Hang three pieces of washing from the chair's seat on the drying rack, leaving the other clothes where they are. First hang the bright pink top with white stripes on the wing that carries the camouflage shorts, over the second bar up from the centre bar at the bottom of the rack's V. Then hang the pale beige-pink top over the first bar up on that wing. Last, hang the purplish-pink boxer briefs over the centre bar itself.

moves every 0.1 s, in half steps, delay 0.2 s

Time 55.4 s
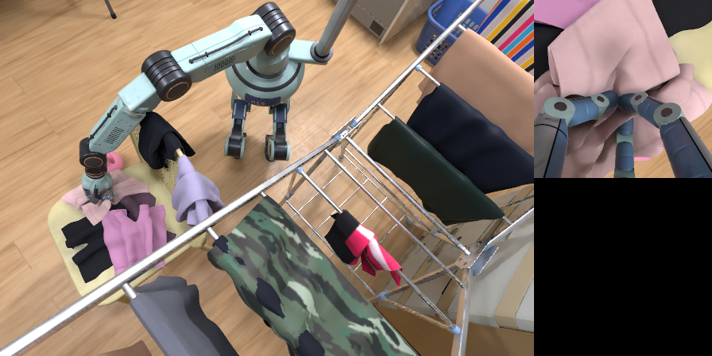C570 R371771324472591470408483536005t500487645i503501646m488509645e452667378

R500484500
R501470498i470484472
R502456496
R504450495
R508440491
R509434489
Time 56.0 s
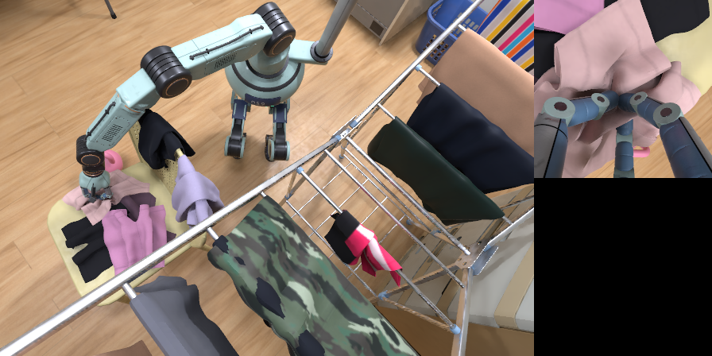C570 R371763323472591470408483536005t500487645i503500646m488509645e453659378

R509442489
R508458492
R504478495
hold
hold
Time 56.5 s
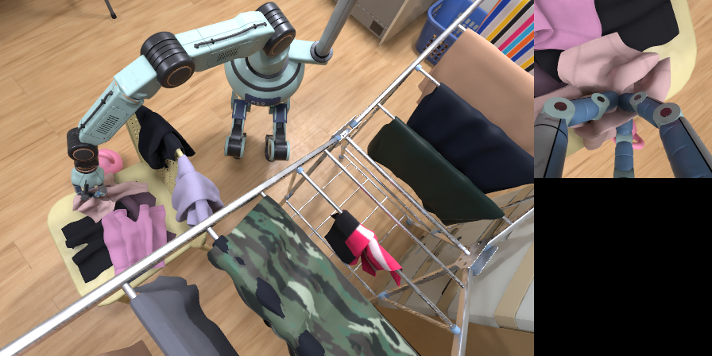C570 R373749321472591470408483536005t500487645i503500646m488508645e456650378

hold
hold
hold
hold
hold
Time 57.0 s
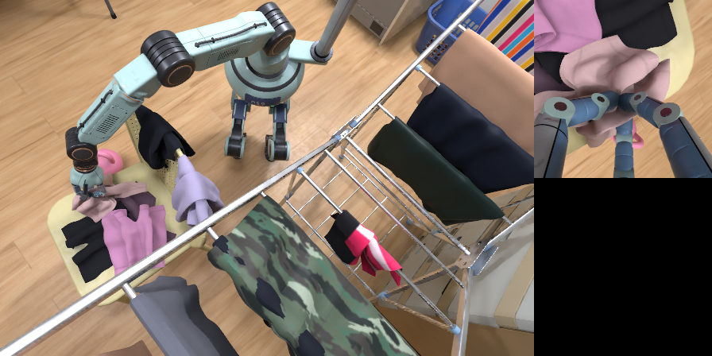C570 R373749321472591470408483536005t500487645i503500646m488508645e456650378

hold
hold
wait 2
R509474499500496500500
R520444500497492501500
R536408498493488506500
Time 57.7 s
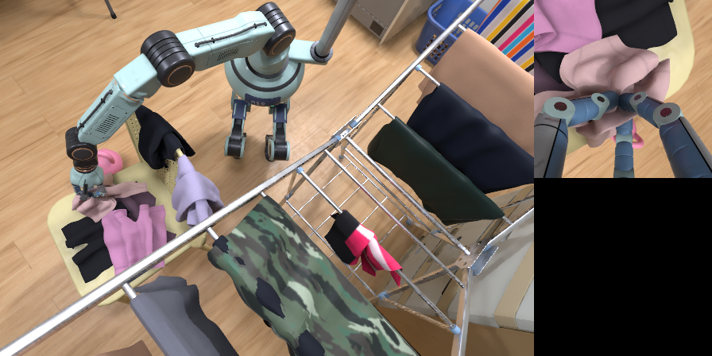C570 R374748321472591470408483535005t500487645i503500646m488508645e457648378

R549386497488484508500
R560370497482480512500
R564364497477480514500
R567360496471478516500
R567362496469478517500
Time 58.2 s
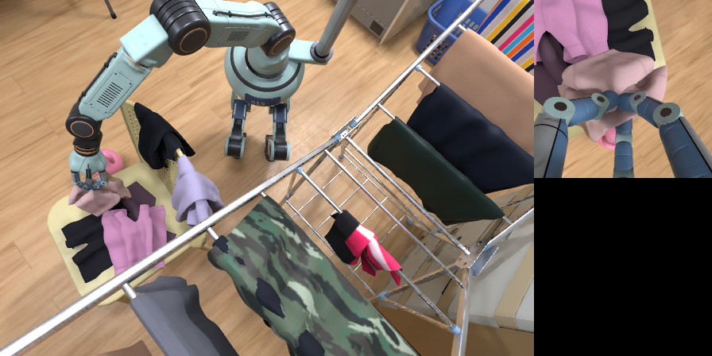C570 R386720320470585456405479524005t500487645i503500646m488508645e468626382

R567364496470480515500
R568364494470478513500
R570362493472478510500
R571364491477478508500
R574364490485476504500
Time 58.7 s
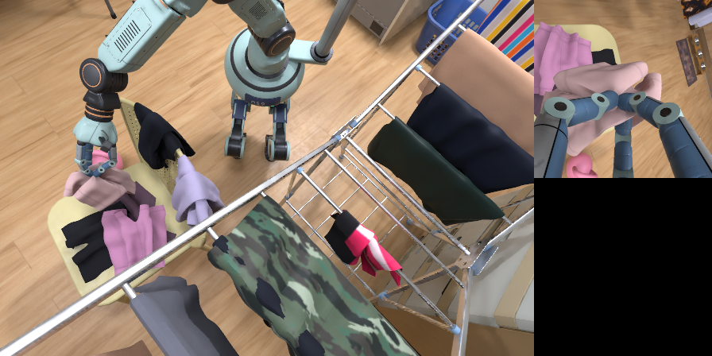C570 R407679317470563428406469512004t500487645i503500646m488507644e493598397

R576366489493476501500
R578366490498478499500
R581366489501478498500
R583370488501478498500
R584372486503478499500
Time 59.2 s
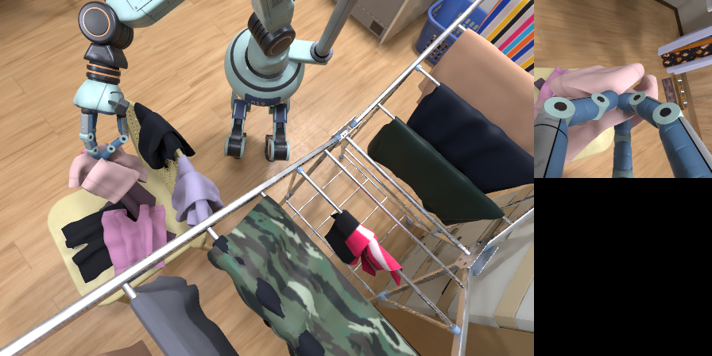C570 R429642314484557420406467495004t500487645i503500646m488507644e512589407

R591372486503476499500
R593378485503476499500
R596384484502476501500
R603388483500476500500
R612394482500476500500
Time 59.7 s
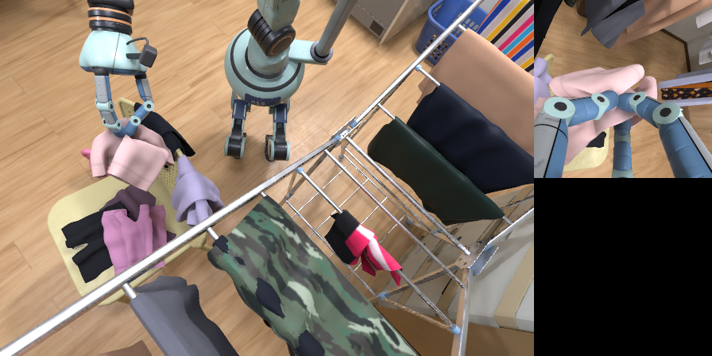C570 R454609310500559419409467475004t500487645i503500646m487506644e521586413

R619402481502474501500
R623416481502474501500
R632428480500472500500
R640448482500470500500
R648466480500470500500
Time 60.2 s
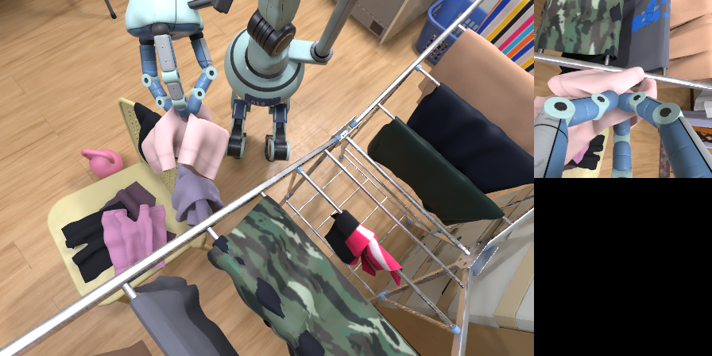C570 R484586305516560422416466457004t500487645i503500646m487506644e523586414

R649488481498472499500
R653506483497472501500
R650526486499474502500
R645544486500476500500
R643556487504476502500
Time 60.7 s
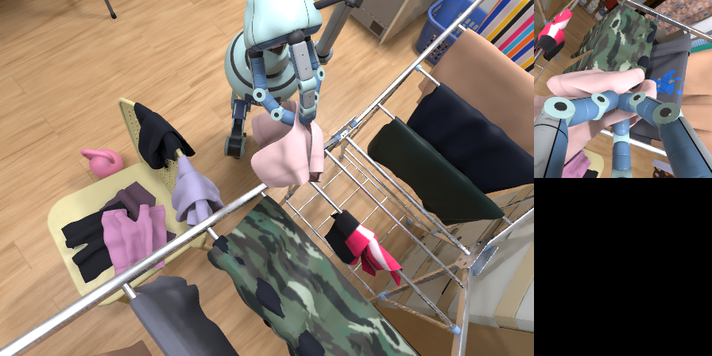C570 R528583299535561428432464436004t500487645i503500646m487505644e524585419

R637566489505480504500
R635578490508482508500
R631582493509484508500
R627588493509486508500
R627596493509488508500
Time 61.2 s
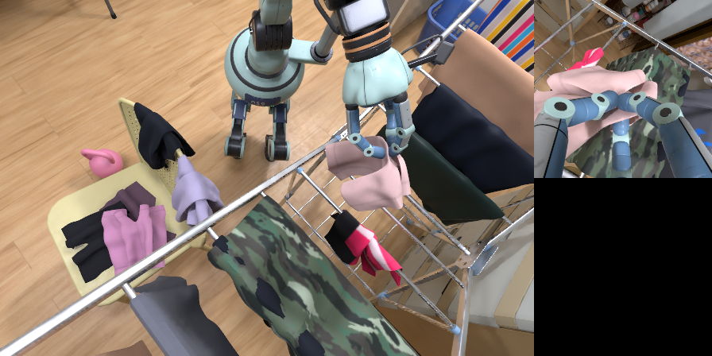C570 R565602296543566439446465424004t500487645i503500646m487504644e523585415

R624600494509488510500
R616600493507490509500
R609600494504492506500
R598594494503496503500
R570572495
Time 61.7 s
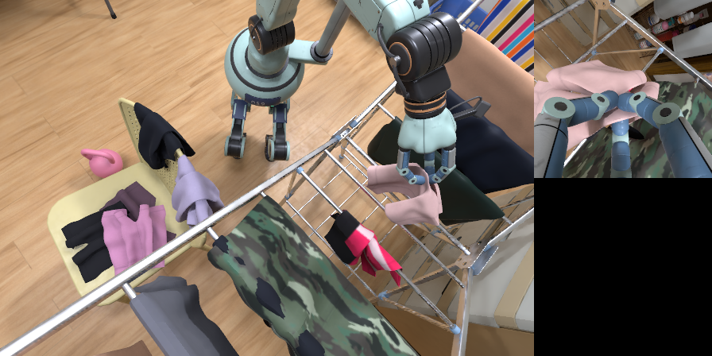C570 R598628293542574447456466417004t500487645i503500646m487504644e530590402

R545552495500498500500
R520526498
hold
hold
hold
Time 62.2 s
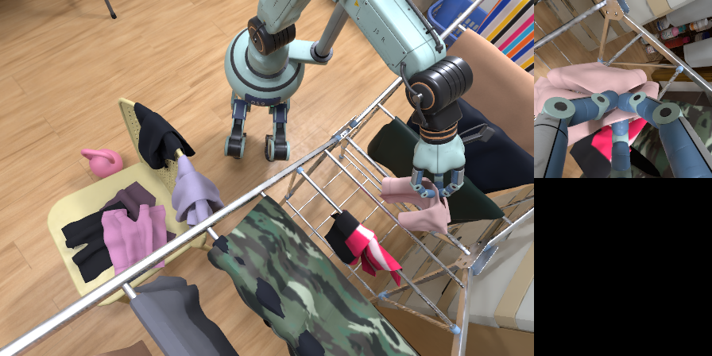C570 R608640292542574448457467416004t500487645i503500646m487504644e535592397

hold
R500500500
hold
hold
hold
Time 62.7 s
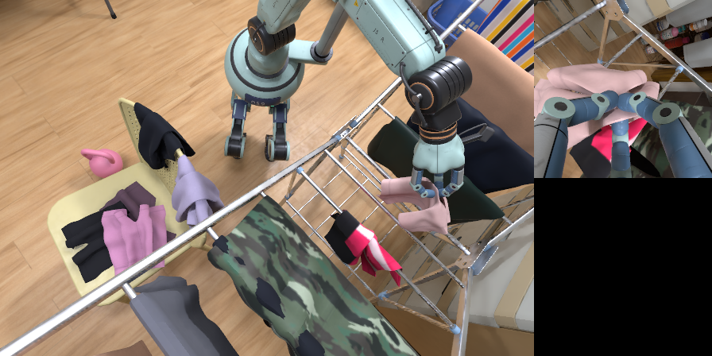C570 R608640292543574448457467416004t500487645i503500646m487504644e535592397

hold
hold
hold
hold
hold
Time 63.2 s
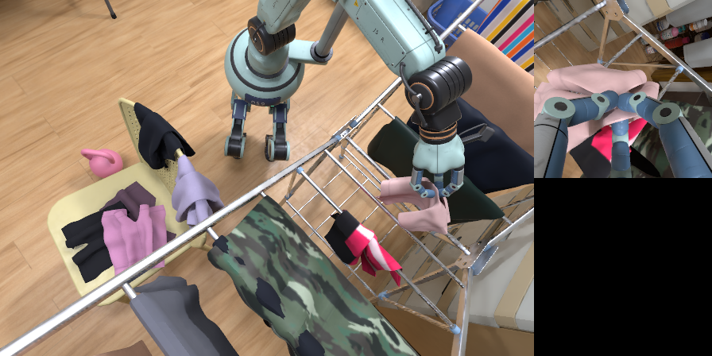C570 R608640292543574448457467416004t500487645i503500646m487504644e535592397

hold
hold
hold
hold
hold
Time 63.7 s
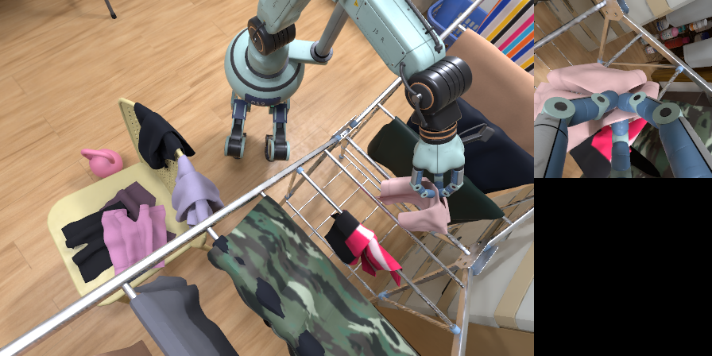C570 R608640292543574448457467416004t500487645i503500646m487504644e535592397

hold
hold
hold
hold
hold
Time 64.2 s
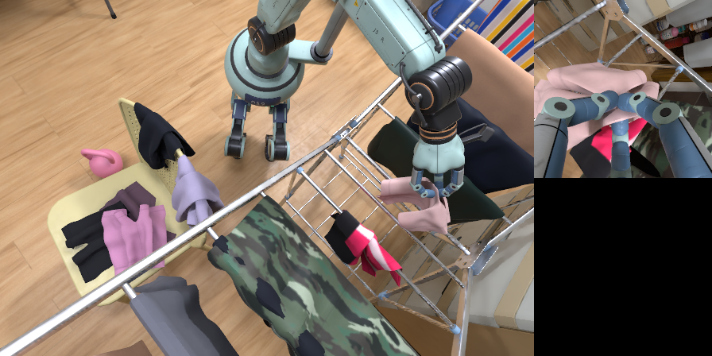C570 R608640292543574448457467416004t500487645i503500646m487504644e535592397

hold
hold
hold
hold
hold
hold
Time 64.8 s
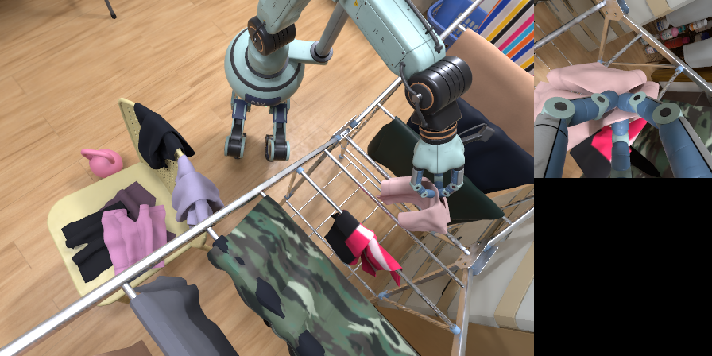C570 R608640292543574448457467416004t500487645i503500646m487504644e535592397

hold
R492518492500492500500
R484536487500484500500
R482546486500484500500
R489548491500490500500
R493550495
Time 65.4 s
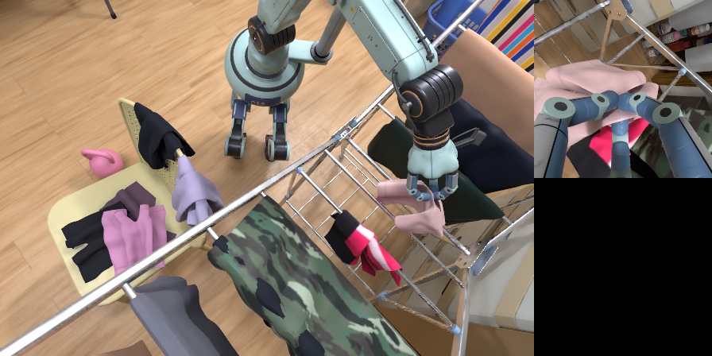C570 R607644291545574451462467414004t500487645i503500646m486504644e535593396

R498550499500498500500
R501548503
R504546506
R509544508500498500500
R512542512500496500500
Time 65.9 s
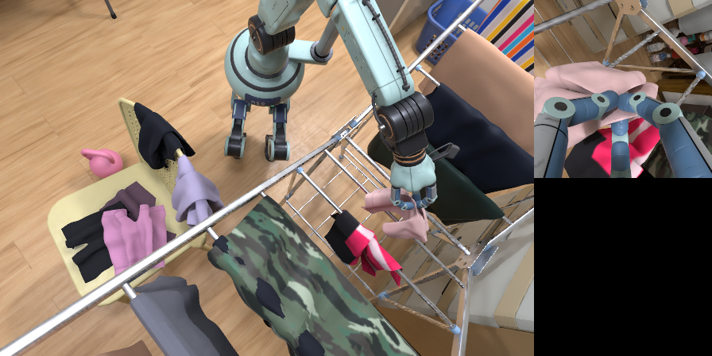C570 R605658290548574453466466412004t500487645i503500646m486504644e535594393

R512542512500496500500
R511540511
R509538510500498500500
R506534507
R504532502500498500500
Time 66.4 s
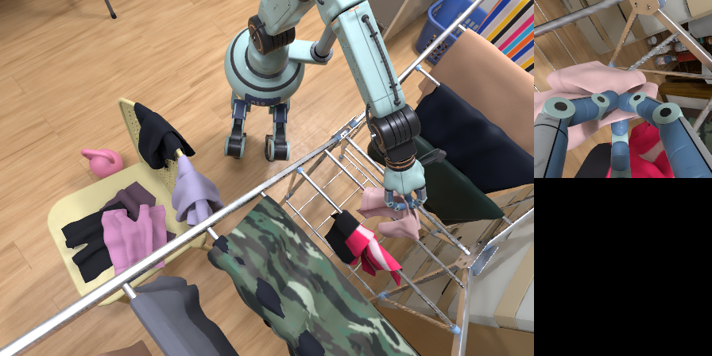C570 R608670292549574454468466411004t500487645i503500646m486504644e537596392

R500532500
R500530500
R499526502
R500516500
R500506500
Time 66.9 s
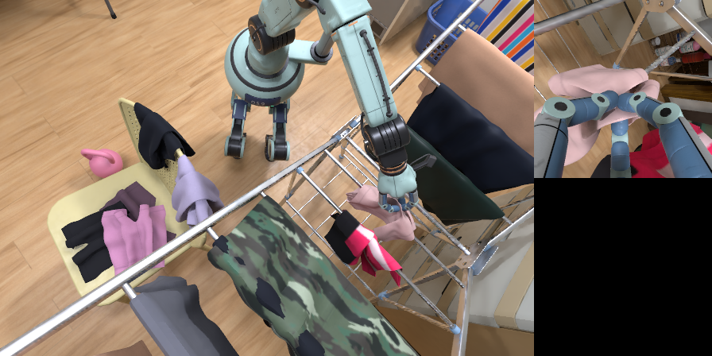C570 R609679293549574455469466411004t500487645i503500646m486504644e538597389

hold
hold
hold
hold
hold
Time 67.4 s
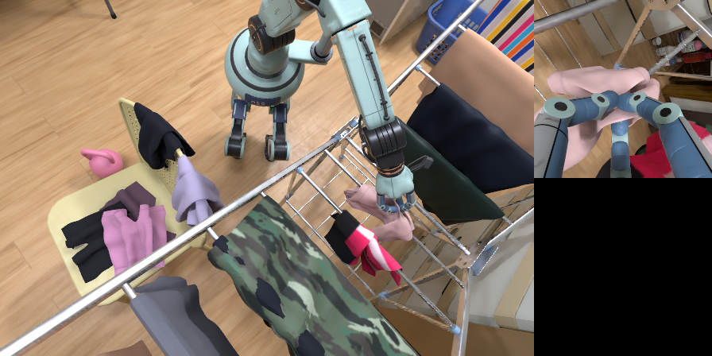C570 R609680293549574455469466411004t500487645i503500646m486504644e538597389

hold
hold
hold
hold
hold
hold
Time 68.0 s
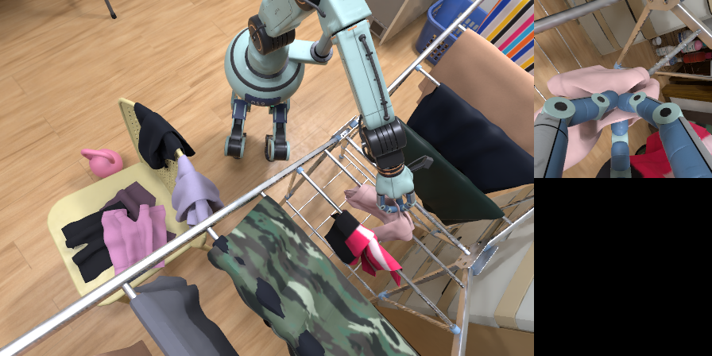C570 R609680293549574455469466411004t500487645i503500646m486504644e538597389

hold
hold
hold
hold
hold
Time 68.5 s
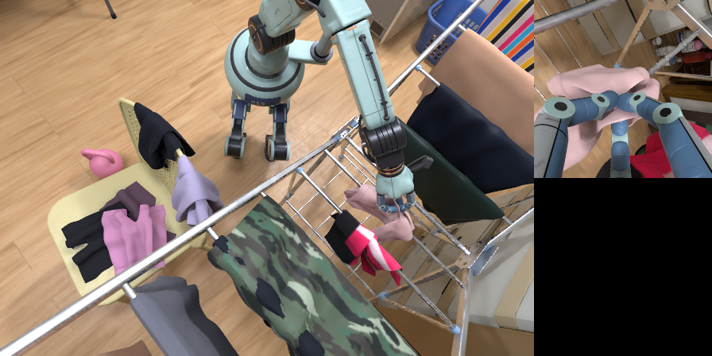C570 R609680293549574455469466411004t500487645i503500646m486504644e538597389

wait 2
Rt500521487i472486474m528488481
Rt500509494i487495488m516495491
Rt500492500i511508499m497506500
Rt500483502i522515501m487511503
Rt500480503i525518502m485512503
Rm487509503
Rt500496500i508505501m495504501
hold
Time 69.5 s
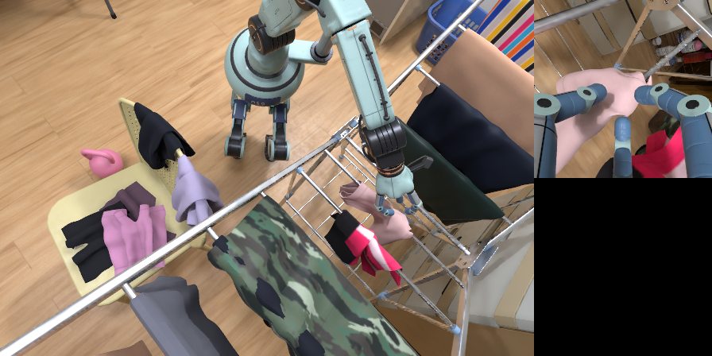C570 R609680293549574455469466411040t500470647i523513646m476514646e538597389

Ri499499501m501499500
Rt500501500i499499500
hold
hold
hold
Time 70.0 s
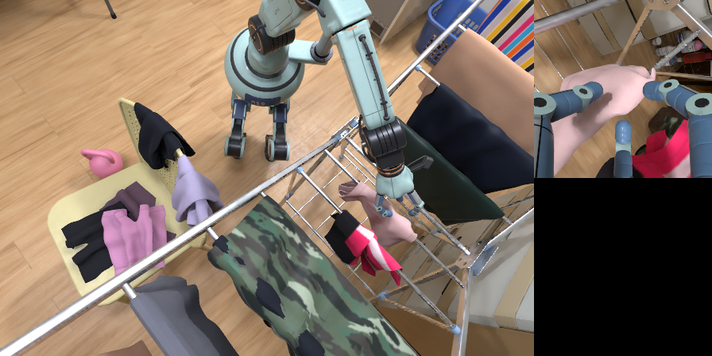C570 R609680293549574455469466411045t500469646i527515647m474515647e538597389

hold
hold
hold
hold
hold
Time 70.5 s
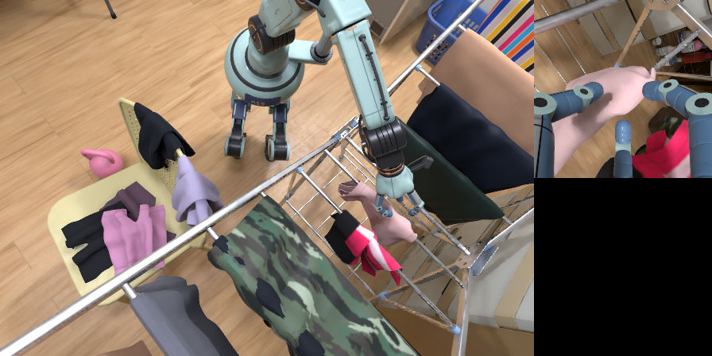C570 R609680293549574455469466411045t500469646i527515647m474515647e538597389

hold
hold
hold
hold
hold
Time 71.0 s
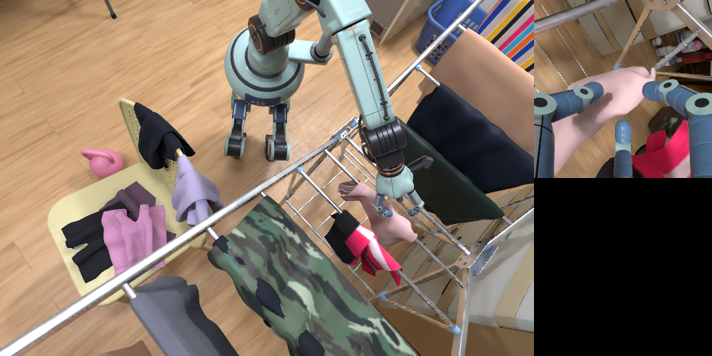C570 R609680293549574455469466411045t500469646i527515647m474515647e538597389

hold
hold
hold
hold
hold
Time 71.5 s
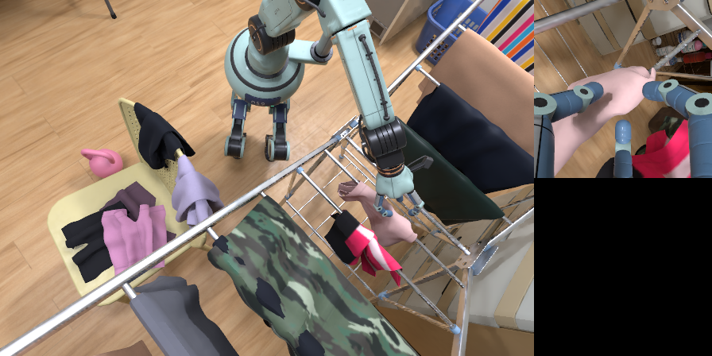C570 R609680293549574455469466411045t500469646i527515647m474515647e538597389

hold
hold
R496478498501498498500t500490500i508505500m491505500
R492452499499496497500t500483500i515509500m485509500
R481424498499494497500t500484500
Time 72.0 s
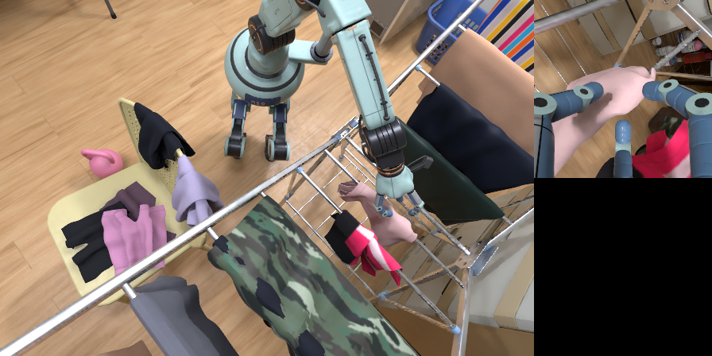C570 R609680293549575455469467411045t500469646i527515647m474515647e538597389

R468404497497492497500m491505500
R447396497498494495500
R424396496497496492500
R408408496496498490500
R397420497494502489500
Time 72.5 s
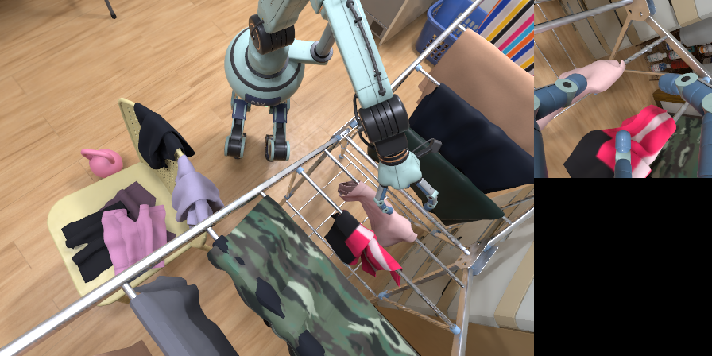C570 R597653293555571456473466410079t500452647i541524647m459524647e530591398

R388430502493504491500
R385438505495506491500
R382444506495508491500
R381452510495510491500
R377456513496510494500
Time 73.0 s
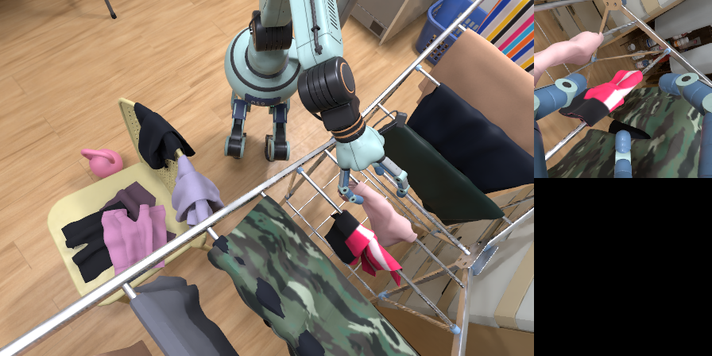C570 R566634294560563450466464413079t500452647i541524647m459524647e523586411

R374458514497512497500
R372462515499514497500
R374468516501516498500
R372478515502518501500
R371488512502520501500
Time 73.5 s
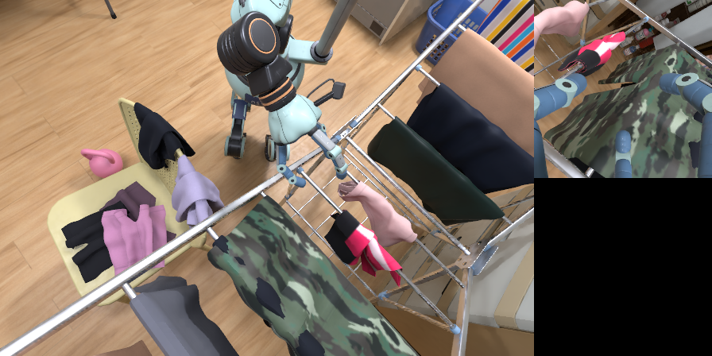C570 R532623299556559442455463419079t500452647i541524647m459524647e524585418

R366504508502522501500
R366518504502522501500
R370534499500522500500
R377550493500522500500
R382564487500522500500
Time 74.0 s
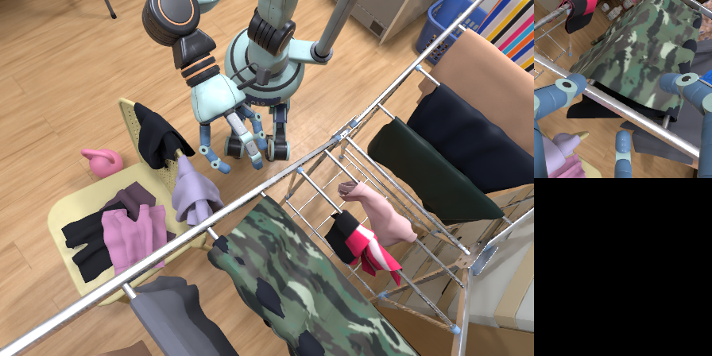C570 R497624302545559433440464428079t500452647i541524647m459524647e522586413

R387574484498520499500
R393582480498518499500
R398588478498518499500
R404594476497518501500
R408598476497516501500
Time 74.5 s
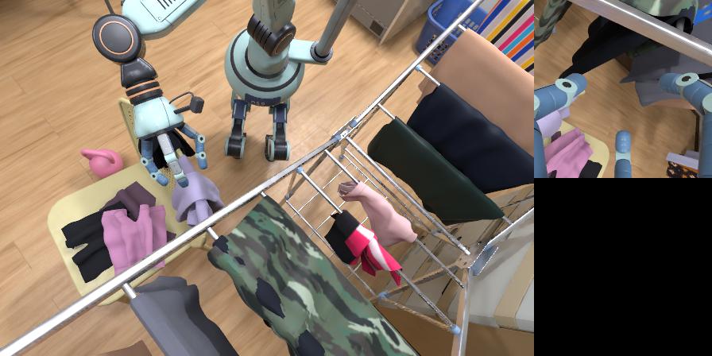C570 R466643298533557425429463440079t500452647i541524647m459524647e509591401

R414600476499516502500
R417604475504516502500
R424606474509516504500
R427610473513514505500
R431612473518514508500
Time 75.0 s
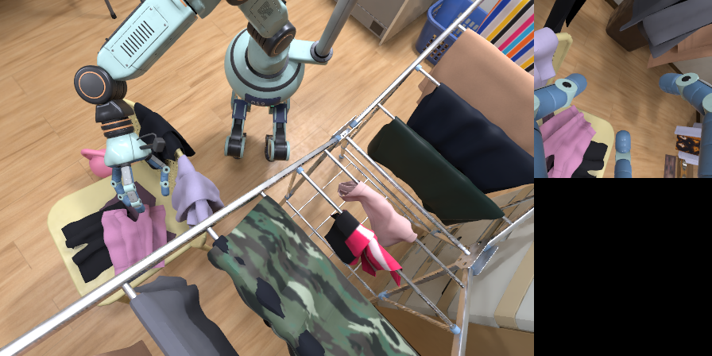C570 R442670292522559422422463450079t500452647i541524647m459524647e492602390

R437614475523514508500
R441618475527514507500
R443622476527514507500
R451622477527512507500
R457622477528512505500
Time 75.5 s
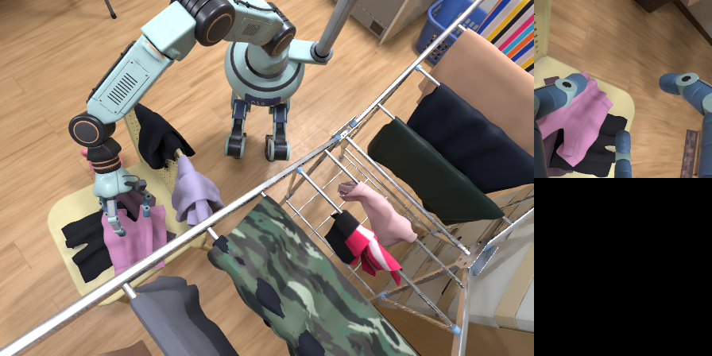C570 R424702286510575435418469452079t500452647i541524647m459524647e479620377

R463626480526512505500
R470630485524512506500
R479618489516510504500
R486606492509508504500
R492578494506506502500
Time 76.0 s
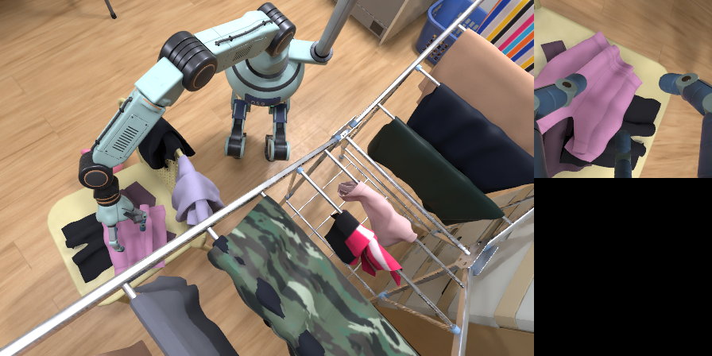C570 R414735282502588452414477454079t500452647i541524647m459524647e470645367

R497554497504504502500
R498526499
R500508500500502500500
hold
hold
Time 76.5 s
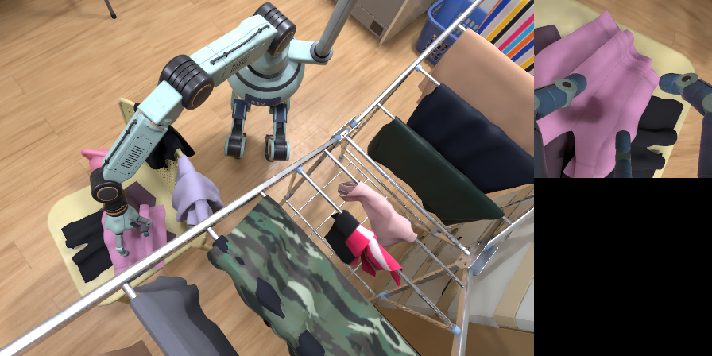C570 R412748281500589454413477457079t500452647i541524647m459524647e468654365

R500504500
R500508500
R500510500
R498510499
R498510499
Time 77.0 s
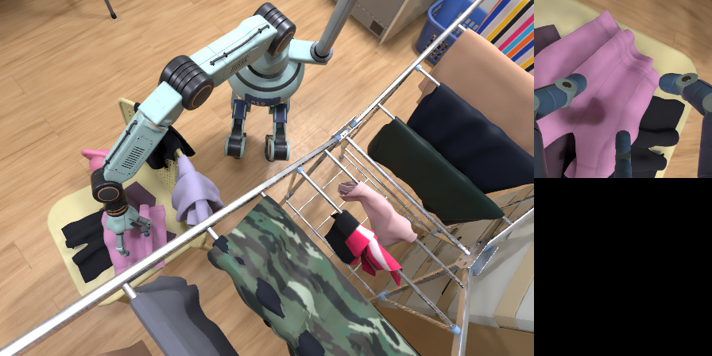C570 R412749281500589454413477457079t500452647i541524647m459524647e468655364

R500512500
R500512500
R497512501
R497512501
R498510499
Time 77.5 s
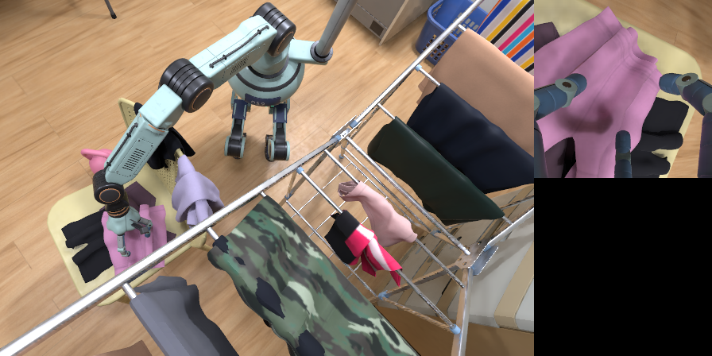C570 R412752281500589454413478457079t500452647i541524647m459524647e467658364

R498510499
R500512500
R500512500
R500512500
R498510499
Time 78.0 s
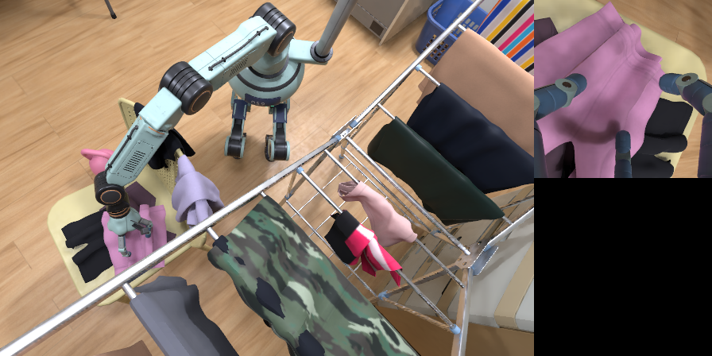C570 R412755281500589454413477457079t500452647i541524647m459524647e467660364

R498510499
R500512500
R500512500
R500512500
R499512502
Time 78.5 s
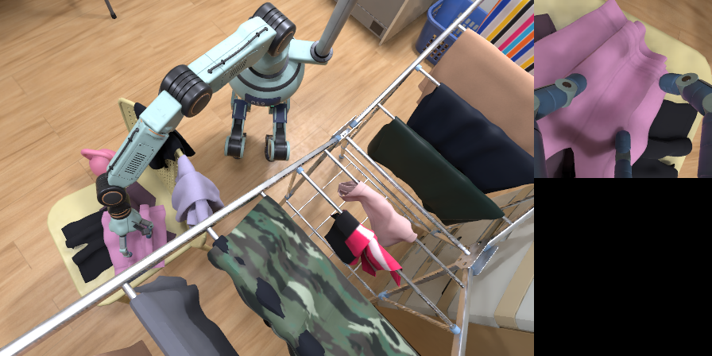C570 R411758281500589454413477457079t500452647i541524647m459524647e467662364

R500510500
R500510500
R500512500
R500512500
R500512500
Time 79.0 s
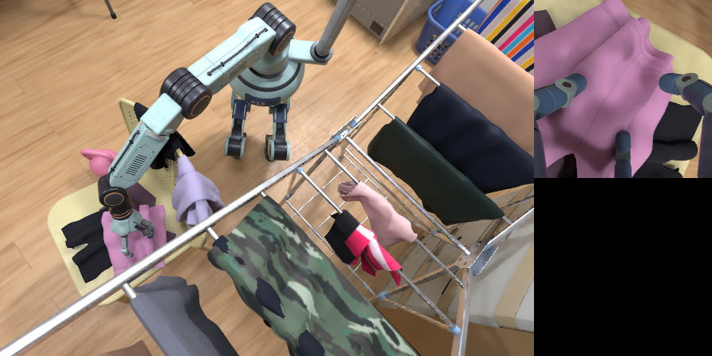C570 R411761281500589454413477457079t500452647i541524647m459524647e466665364

R500512500m499500500
R500512500
R500512500
R500512500
R500500500
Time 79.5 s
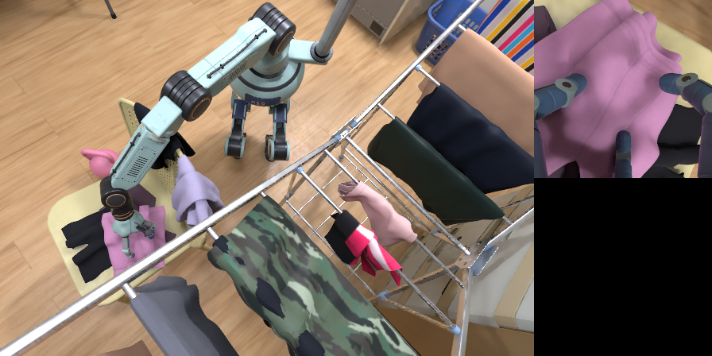C570 R411764281500589454413477457079t500452647i541524647m459524647e466668364

Rm498500500
hold
Rm498500500
Rm498500500
hold
Rt500501500i499499500m499499500
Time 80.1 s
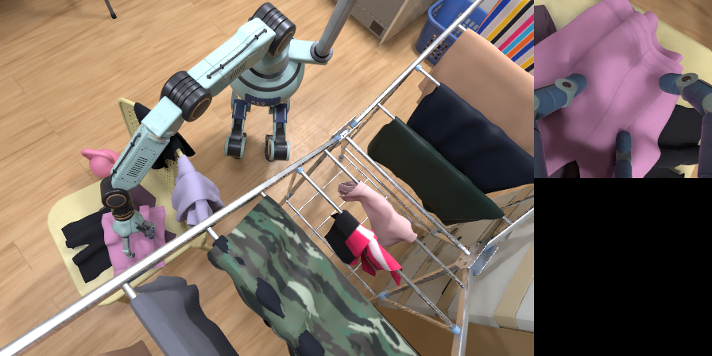C570 R411764281500589454413477457080t500452647i541524647m459524647e466668364

R500502500500500504500t500505500i496498500m504497500
R499506502501500509500
R501508503500500511500t500505500i496498500m504497500
R501506503500500511500t500505500i496498500m504497500
R501506503t500505500i496497500m504497500
R502506501500500504500t500505500i496497500m504497500
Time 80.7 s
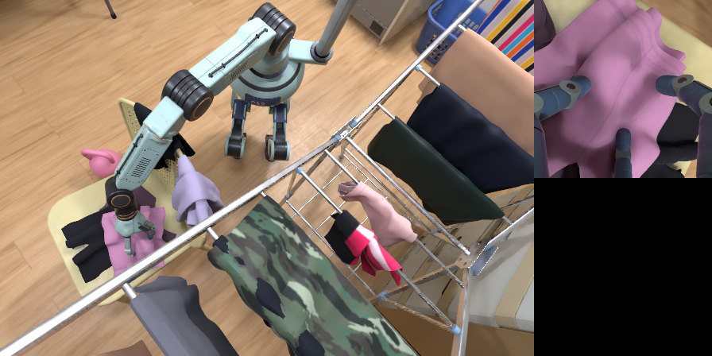C570 R411765282493589454415471457069t500457647i537522647m463522647e468665363

R500504500499500502500t500505500i496497500m504497500
R500502500t500505500i495498500m504497500
R499504502t500505500i495498500m504497500
Rt500505500i495498500m504497500
Rt500505500i496497500m504497500
